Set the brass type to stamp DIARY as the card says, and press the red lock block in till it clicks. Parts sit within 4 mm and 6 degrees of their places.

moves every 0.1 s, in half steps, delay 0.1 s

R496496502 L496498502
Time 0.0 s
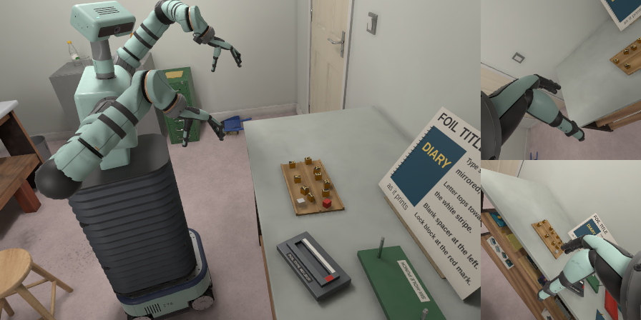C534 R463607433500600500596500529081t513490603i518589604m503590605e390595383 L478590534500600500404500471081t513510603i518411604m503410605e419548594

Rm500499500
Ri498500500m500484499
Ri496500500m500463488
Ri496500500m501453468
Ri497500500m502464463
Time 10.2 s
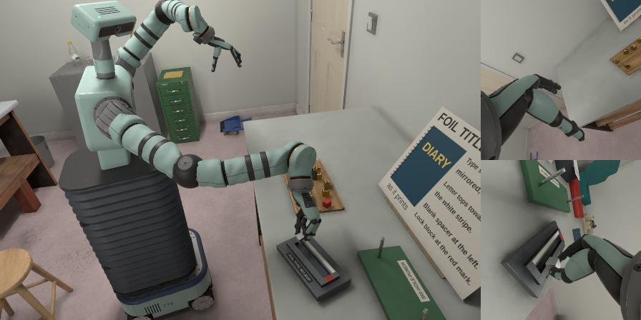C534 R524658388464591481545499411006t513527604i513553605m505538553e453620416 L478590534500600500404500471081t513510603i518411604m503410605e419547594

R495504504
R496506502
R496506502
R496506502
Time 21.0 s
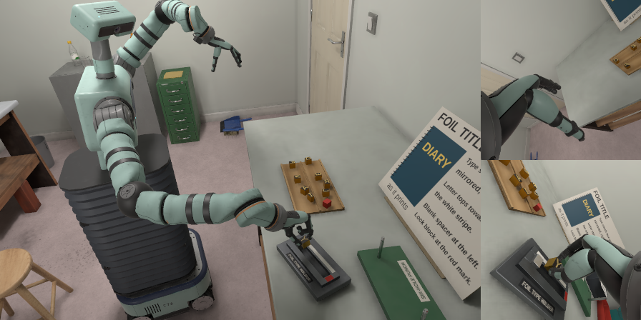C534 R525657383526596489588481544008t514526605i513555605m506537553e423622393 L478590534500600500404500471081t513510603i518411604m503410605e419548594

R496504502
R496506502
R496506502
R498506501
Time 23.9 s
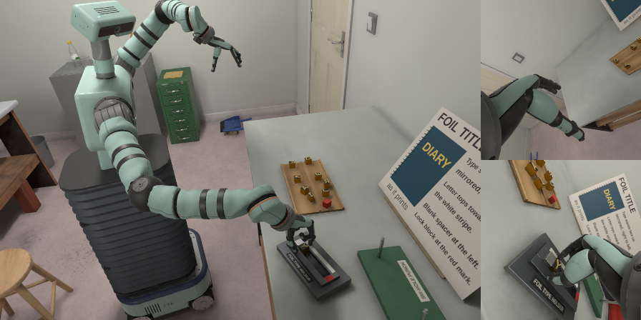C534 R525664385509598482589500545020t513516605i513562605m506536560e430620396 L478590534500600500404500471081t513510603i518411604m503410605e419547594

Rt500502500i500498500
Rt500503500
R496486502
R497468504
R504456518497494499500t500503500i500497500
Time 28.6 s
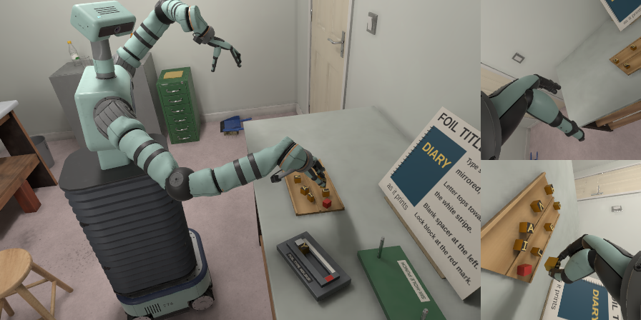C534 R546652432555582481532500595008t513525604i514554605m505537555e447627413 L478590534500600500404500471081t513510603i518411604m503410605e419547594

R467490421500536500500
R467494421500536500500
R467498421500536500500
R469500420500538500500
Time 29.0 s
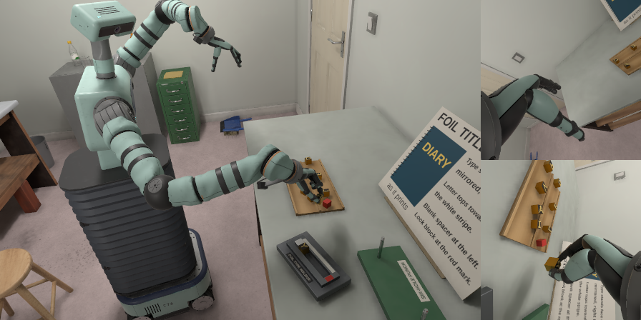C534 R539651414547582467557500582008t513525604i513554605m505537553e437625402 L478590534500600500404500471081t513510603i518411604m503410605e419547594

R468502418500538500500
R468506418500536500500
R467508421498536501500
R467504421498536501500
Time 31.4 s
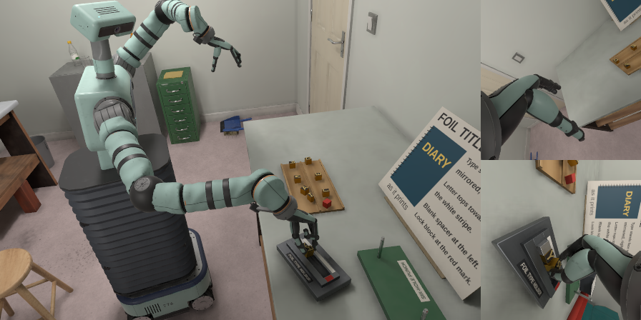C534 R528662380511582444588518545008t513525604i513554605m505537553e430621396 L478590534500600500404500471081t513510603i518411604m503410605e419547594

R495500503509500482500
R490502502511498477500
R488504503509498482500
R490504502506500488500
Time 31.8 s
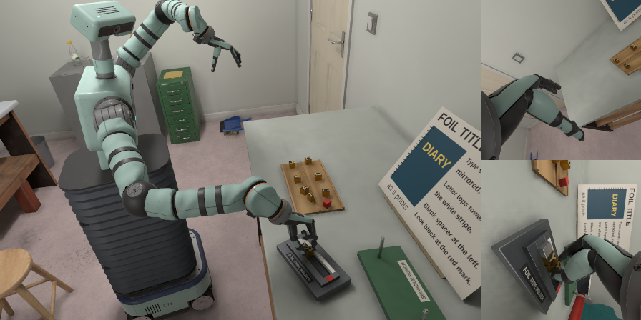C534 R527663381522583450589504546008t512525604i513554605m505537553e425623395 L477590534500600500404500471081t513510603i518411604m503410605e419547594

R493502503503500492500
R495498504501500497500
hold
hold
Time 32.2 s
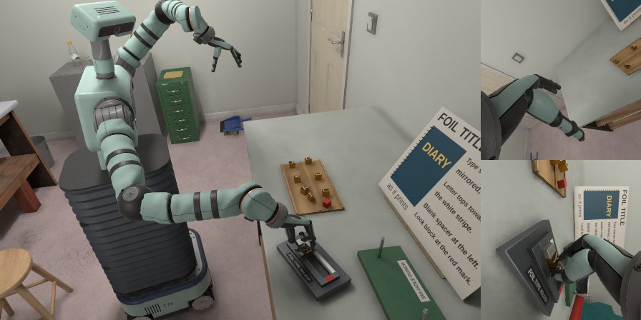C534 R527664381526583451589499546008t512525604i513554605m505537553e422625394 L478590534500600500404500471081t513510603i518411604m503410605e419548594

R496496502t501505499i501495499
Rt500501500i500499500
Rt500499500i500501500
Rt500498500i500501500
Rt500498500i500502500
Rt500497500i500503500
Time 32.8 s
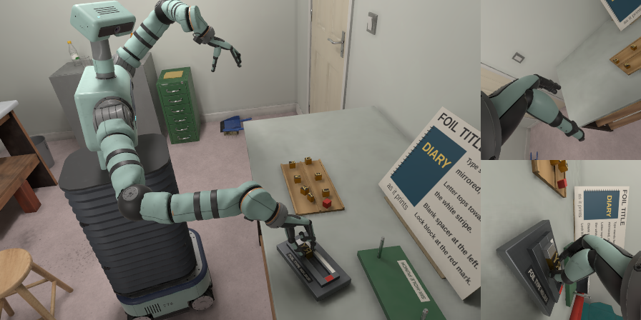C534 R526664381526584451589500546011t512523604i512556606m505537553e422625394 L478590534500600500404500471081t513510603i518411604m503410605e419548594

Rt500496500i500505500m500500502
Rt501497500i501505500m500498503
Rt501498500i501505500m500499506
Rm500500505
Rm500501505
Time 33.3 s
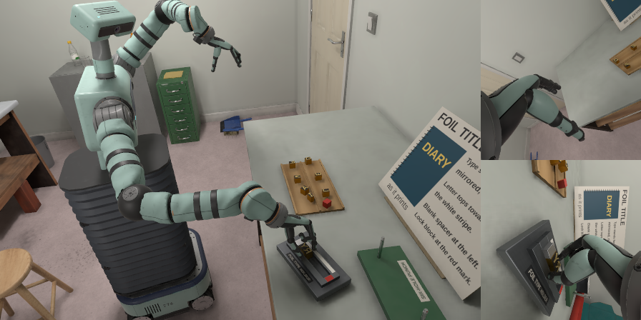C534 R526664381526583451589500546016t512519605i513560605m505536557e422625394 L478590534500600500404500471081t513510603i518411604m503410605e419548594

hold
Ri499500499m500500502
R496494502
R496488502m500500501
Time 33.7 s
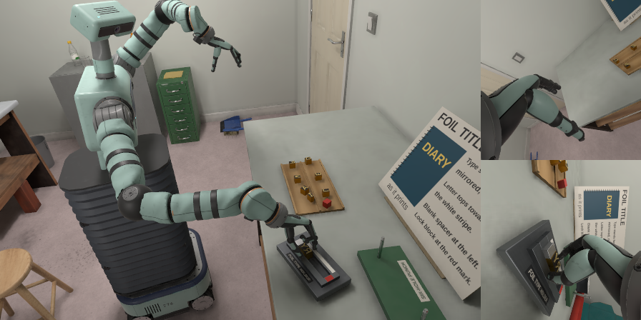C534 R526664381526584451589500546017t512519604i513562605m505536562e422625394 L478590534500600500404500471081t513510603i518411604m503410605e419548594

R497474504i500499500
R501458515503500501500i500498501
R503446543509496505500t501504499i501498500
R507446570515494508500t501500500i500500501
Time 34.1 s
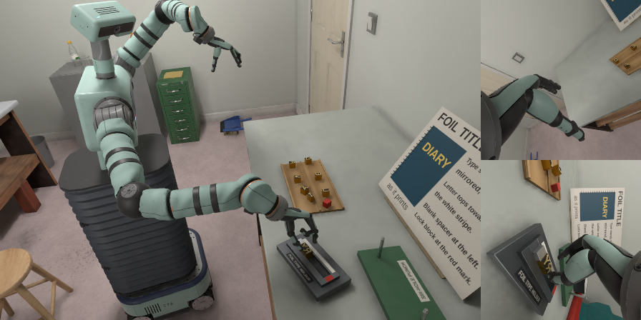C534 R527658384525585453589499546017t512519604i513561605m505536562e423622393 L478590534500600500404500471081t513510603i518411604m503410605e419548594

R512460590521492512500t500499500i500499500
R512474600524490513500
R513480602524490513500
R513486602525490515500
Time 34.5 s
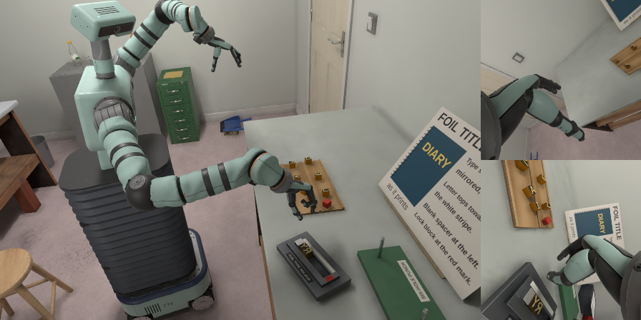C534 R530651404520593468586500552017t513519604i513560605m505536562e429618395 L478590534500600500404500471081t513510603i518411604m503410605e419548594

R512494605523490516500
R512502605522490514500
R514508604522490514500
R514514600522492514500
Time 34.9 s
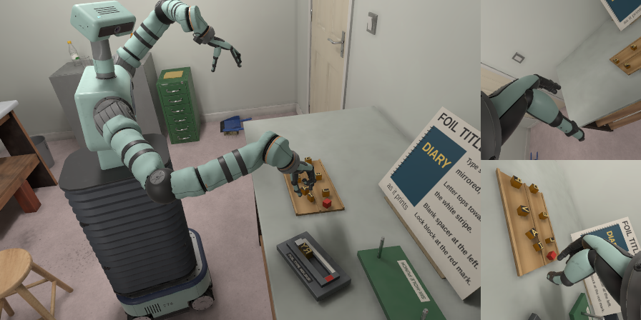C534 R533652428510598486582500558017t513519604i513560605m505536562e439620402 L478590534500600500404500471081t513510603i518411604m503410605e419547594

R512526590520492515500
R508534572516494510500
R502538541509496505500
R500532518504498503500
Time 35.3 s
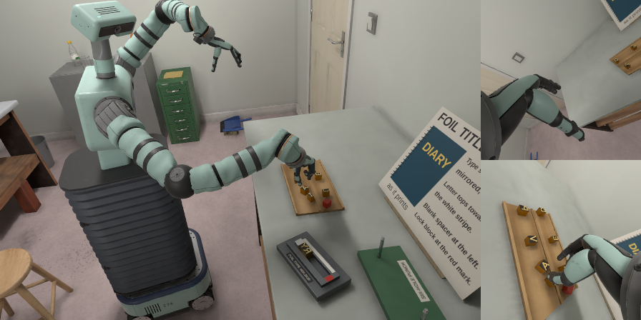C534 R535659446501600499578500562017t513519604i513560605m505536562e448625412 L478590534500600500404500471081t513510603i518411604m503410605e419547594

hold
R496500502
hold
hold
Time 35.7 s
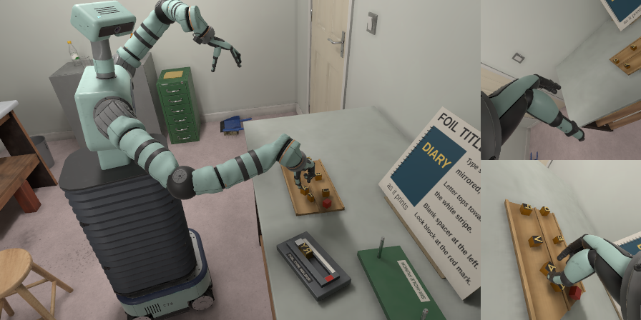C534 R535663447500600500578500562017t513519604i513560605m505536562e448627414 L478590534500600500404500471081t513510603i518411604m503410605e419547594

R500506500
R500516500t500502500i500498500
R498520501500502500500t500503500i500497500
R498516501t501507499i501493499m500500498
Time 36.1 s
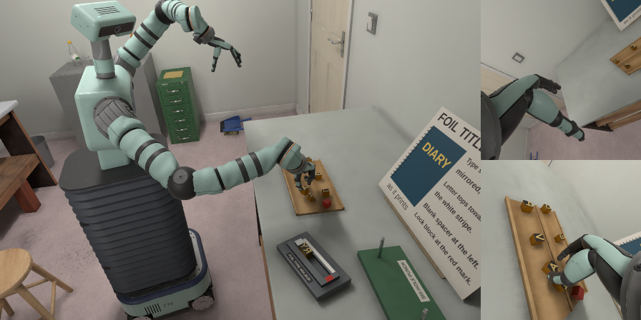C534 R536666447500600500578500562016t513519604i513559605m505536562e448628414 L478590534500600500404500471081t513510603i518411604m503410605e419547594

R498508501t500504500i500496500m500501500
Rt500503500i500496500m500500501
R496498502t499502501i499497501m500500501
Rt500503500i500496500
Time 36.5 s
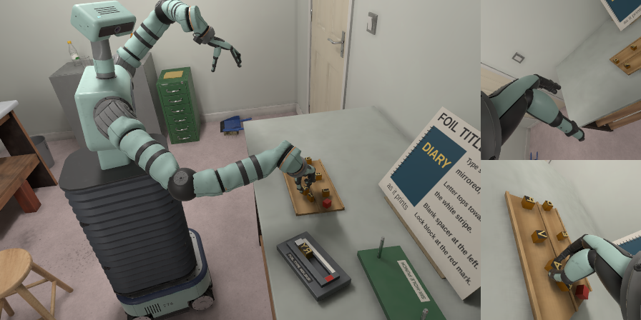C534 R536668447500600500579500562009t513524604i513554605m505537562e448629415 L478590534500600500404500471081t513510603i518411604m503410605e419547594

Rt500502500i500500499
Rt500503499i501495499
R497492499t500507498i501491498m500500498
R497476499t501509497i502489497m500500497
R496458497502502499500
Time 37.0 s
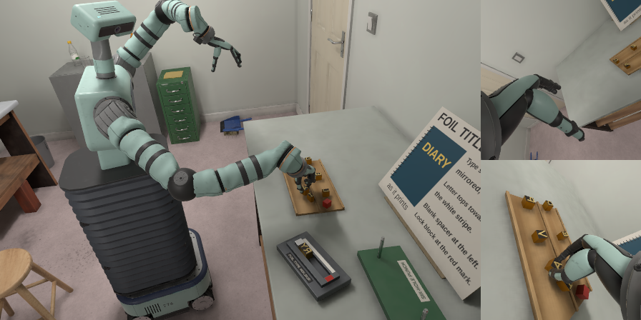C534 R536668446500600500579500562007t513525604i513553606m505536562e448629415 L478590534500600500404500471081t513510603i518411604m503410605e419547594

R495440480502514499500t501510497m500500497
R494432459500530500500i501491497
R491444440500542500500t501510498m500500497
R492464426500552500500
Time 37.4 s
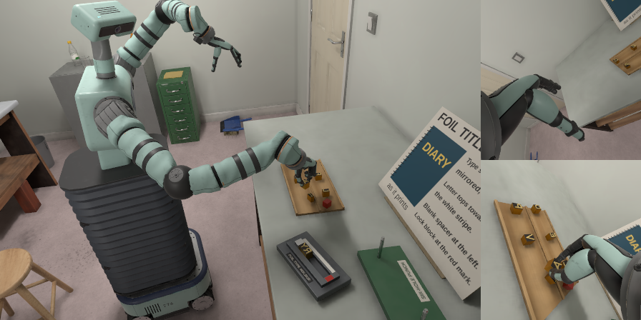C534 R536657442500600500585500552007t513525604i514552605m505537558e446624410 L478590534500600500404500471081t513510603i518411604m503410605e419547594

R491478420500556500500m500500497
R491484420500556500500
R491488420498556501500
R492490422498556501500m500500498e488490488
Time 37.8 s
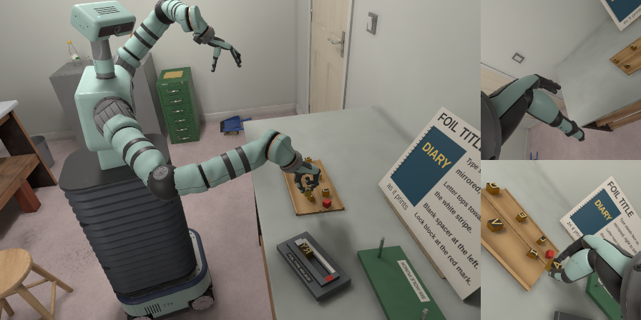C534 R534652424500600501599500513007t513525605i513552605m505537555e440617402 L478590534500600500404500471081t513510603i518411604m503410605e419547594

R492492422499556498500e491492491
R491494420499556498500
R491498420498554501500
R491502420498554501500m500501499
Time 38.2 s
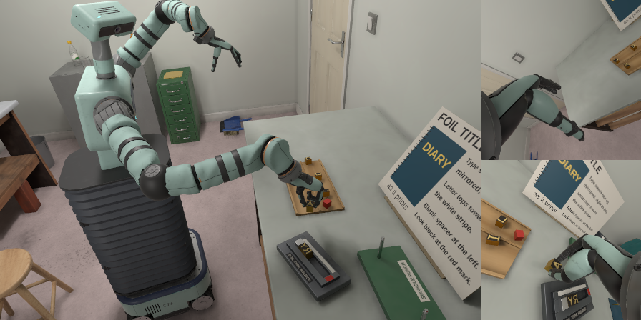C534 R533651406501600501595500470007t513525605i513552605m506537553e437614399 L478590534500600500404500471081t513510603i518411604m503410605e419547594

R491504420498556501500
R492506422498556501500
R492504422498556501500
R490504423499554498500
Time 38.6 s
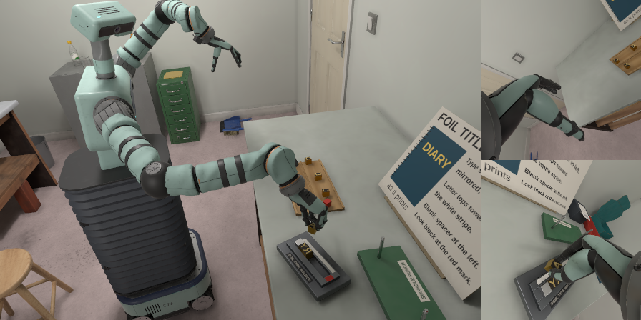C534 R532652388500600501575500433007t513525605i513552605m506538553e439613400 L478590534500600500404500471081t513510603i518411604m503410605e419548594

R490508436505546491500
R490512451509536482500
R492514473510520480500
R492512493508506480500
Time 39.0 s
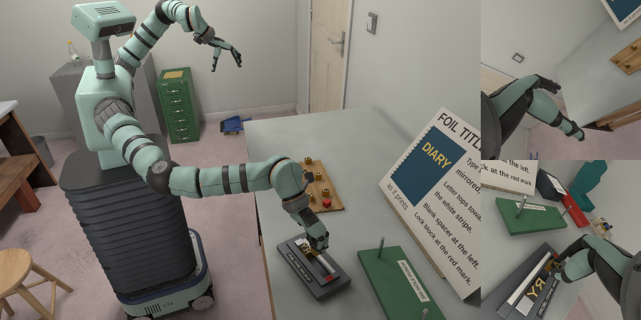C534 R531655373508600504547500412007t513525605i513552605m506538552e441614402 L478590534500600500404500471081t513510603i518411604m503410605e419547594

R494506501505500487500
R496498502502500495500
R497496504
hold
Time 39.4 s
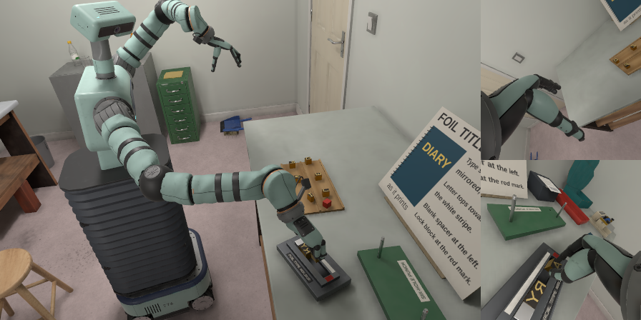C534 R530657372518598509544500410007t513525605i513552605m506538552e437615399 L477590534500600500404500471081t513510603i518411604m503410605e419548594

hold
R496500502503502501500
R495504503504504500500
R495506503
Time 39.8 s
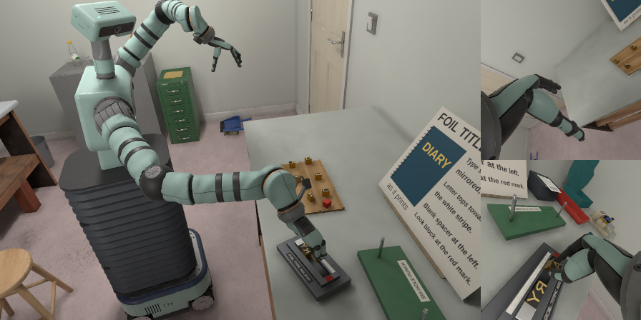C534 R530658372517598509544501410007t513525605i513552605m506538552e437615400 L478590534500600500404500471081t513510603i518411604m503410605e419548594

R496506502t502510497i501492498
R496506502
R496506502
R496506502
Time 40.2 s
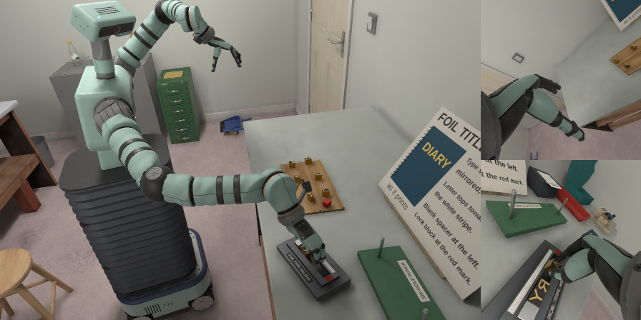C534 R530660372517598510543502410007t514526604i513553606m506538552e437616400 L478590534500600500404500471081t513510603i518411604m503410605e419548594

R496504502
R493500499499500503500
R493500499497500508500
R499500503491502518500
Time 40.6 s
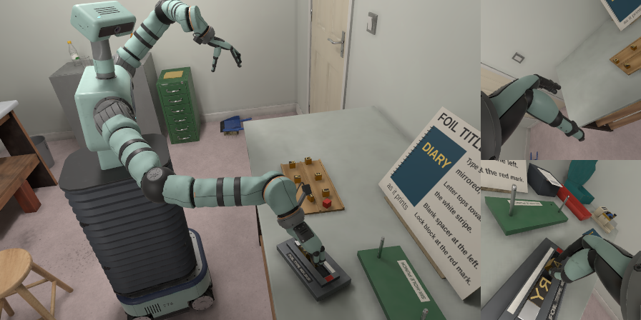C534 R530662372517598510543502410007t514526604i513553606m506538552e438617400 L478590534500600500404500471081t513510603i518411604m503410605e419548594

R503502505489502523500
R503504507491500518500
R503506507494500512500
R501504506496500506500
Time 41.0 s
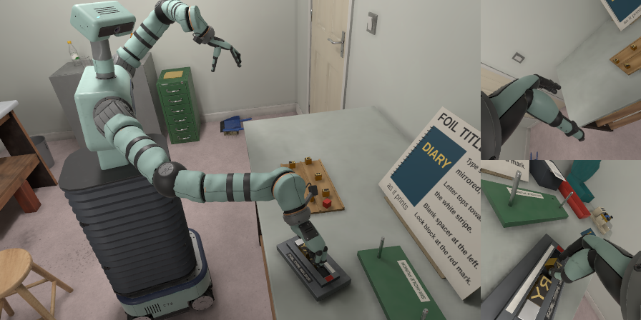C534 R530663372503600504542502409007t514526604i513553606m506538552e444617406 L478590534500600500404500471081t513510603i518411604m503410605e419548594

hold
hold
R499486503t501508498i502490497
R499474503
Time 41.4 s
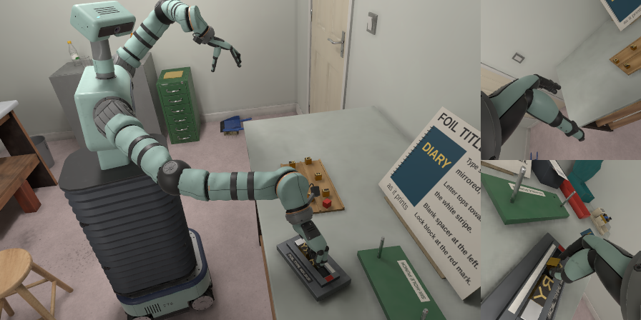C534 R530664372500600502542502409006t513526604i513553606m506538552e446617407 L477590534500600500404500471081t513510603i518411604m503410605e419548594

R496464502
R495462503
R495474503
hold
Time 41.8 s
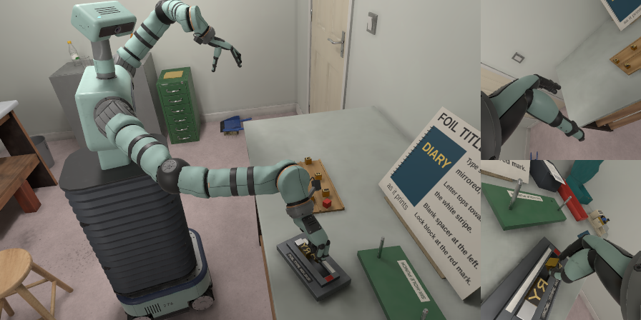C534 R531658373500600502542502409007t514526604i514553606m506538552e446615406 L478590534500600500404500471081t513510603i518411604m503410605e419547594

hold
hold
hold
R494496501 B501500500
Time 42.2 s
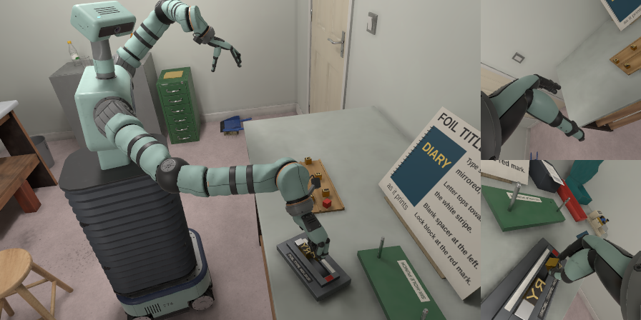C534 R530658373500600502542502409007t514526604i514553606m506538552e446615406 L478590534500600500404500471081t513510603i518411604m503410605e419547594

R488494499 B504501500
R485494496 B506502500
R484496494 B508502500
R479496492 B511502500
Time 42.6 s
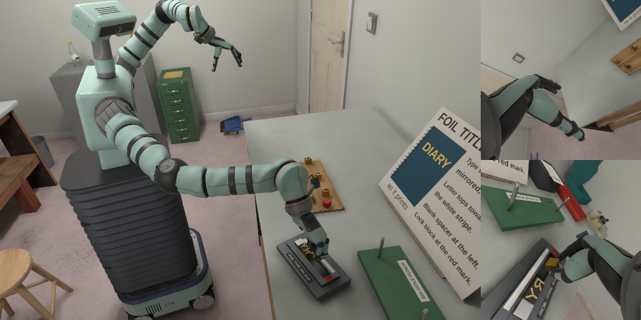C534 R530657372500600502542502409007t514526604i514553606m506538552e446615406 L479590535500600500404500471081t513510603i518411604m503410605e420548595

R475496490 B513502500
R473496486 B513503500
R470496488 B514503500
R468494489 B514503500
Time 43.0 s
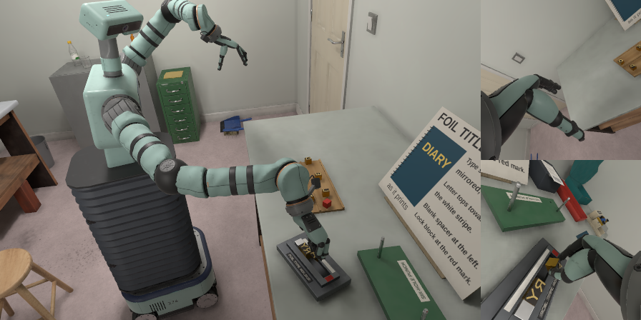C534 R530658372500600502542502409007t514526604i514553606m506538552e445614404 L484590537500600500404500471081t513510603i518411604m503410605e425548597

R470494488 B514503500
R472494489 B514503500
R475496490 B512503500
R480496490 B510503500
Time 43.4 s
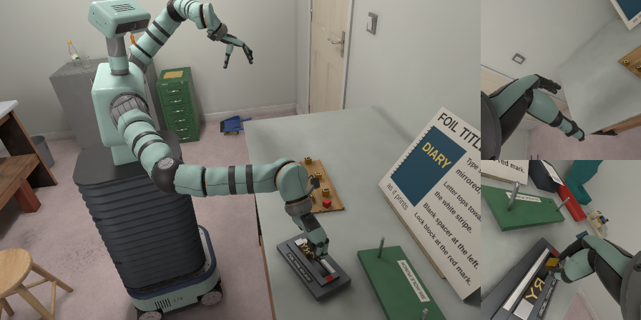C534 R530658373501600502542501409007t514526604i514553606m506538552e445612403 L489590541500600500404500471081t513510603i518411604m503410605e430548600

R481494493 B509502500
R482494495 B507501500
hold
R493496499 B501500500
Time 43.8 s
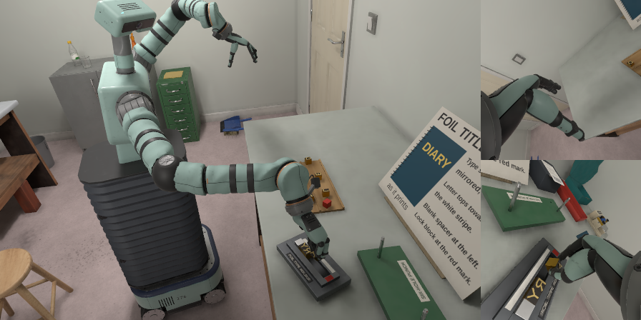C534 R530658373500600502542502409007t514526604i514553606m506538552e445611402 L493590543500600500404500471081t513510603i518411604m503410605e434547602

hold
R496494502
hold
hold
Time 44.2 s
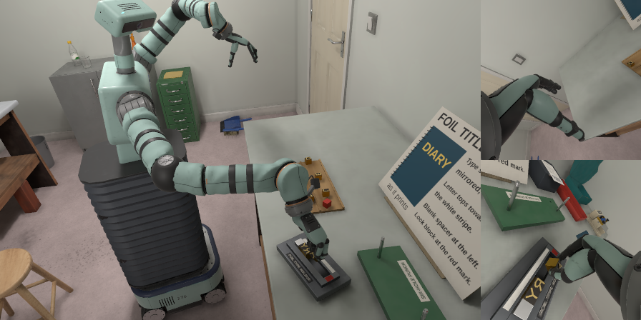C534 R530658372500600502542502409007t514526604i514553606m506538552e445611402 L493590542500600500404500471081t513510603i518411604m503410605e434547602

hold
hold
hold
R496490502497500504500
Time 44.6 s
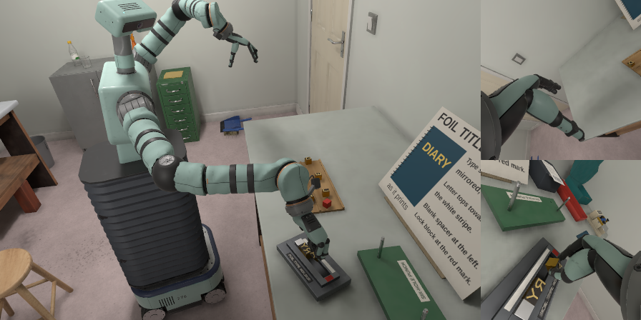C534 R530658372500600502542502409007t514526604i514553606m506538552e445611403 L493590543500600500404500471081t513510603i518411604m503410605e434548602

R499488503495500509500
R500492504493498514500
R502494504489498519500
R502494504484498523500
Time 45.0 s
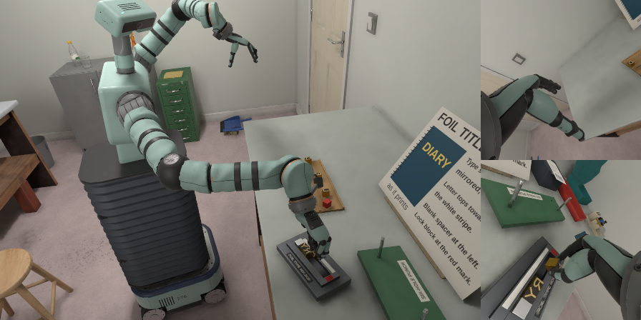C534 R530657373492600498542501409007t514526604i514553606m506538552e448611404 L493590543500600500404500471081t513510603i518411604m503410605e434548602

R503496505483496526500
R502496504487496524500
R500496504488498521500
R498500505490498516500
